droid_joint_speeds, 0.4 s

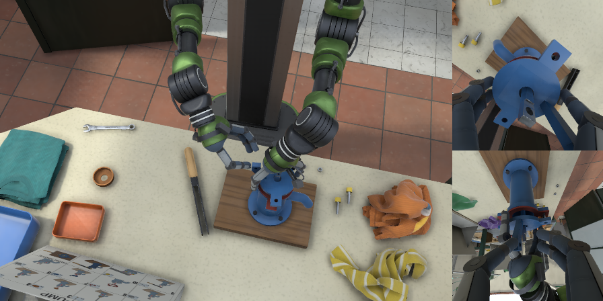R joints -14 0 105 26 -50 -147, 538 37 289, 8 76 -64, -99 10 0, 30, tips 0 -24 146, 12 23 147, -12 23 146. L joints -6 9 97 31 -78 131, 554 115 219, 0 -1 -100, 56 -83 1, 104, tips 0 61 145, 12 -60 147, -12 -60 147. Torso joints 831. Camera 1038 64 1277, -45 -8 -89, -18 98 1

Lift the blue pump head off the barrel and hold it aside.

[0.00, 0.00, 0.00, 0.00, 0.00, 0.00, 0.76, 0.000, 0.000, 0.000, 0.000, 0.000, 0.000, 0.000, 0.000, 0.000, 0.00, 0.00, 0.00, 0.00, 0.00, 0.00, 0.34, 0.000, -0.031, 0.000, 0.000, 0.028, 0.000, 0.000, 0.030, 0.000, 0.000]
